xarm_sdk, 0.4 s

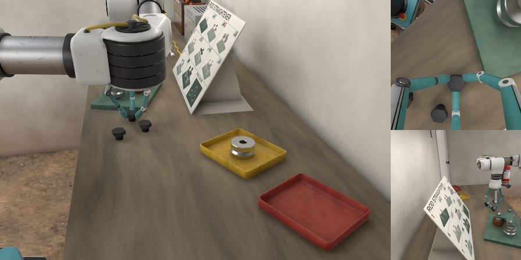R 499 -129 24, 0 0 -100, 100 -8 0, 25, tips 0 -18 199, 17 10 199, -16 9 199. Base. Camera 72 -1002 465, 53 71 -46, 80 -60 0
arm.set_servo_cartesian([498.9, -128.6, 24.4, 179.8, -0.2, 85.6])
arm.set_gripper_position(120)
arm.move_thumb(0.0, -18.0, 198.7)
arm.move_index(17.3, 9.8, 198.8)
arm.move_middle(-16.0, 9.3, 198.9)
base.move(0.0, 0.0, 0.0)

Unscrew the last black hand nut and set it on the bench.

arm.set_servo_cartesian([499.2, -128.7, 23.1, 179.8, -0.2, 85.7])
arm.set_gripper_position(135)
arm.move_thumb(0.0, -19.1, 198.7)
arm.move_index(18.8, 11.1, 199.0)
arm.move_middle(-17.6, 10.7, 199.1)
base.move(0.1, 0.0, 0.0)
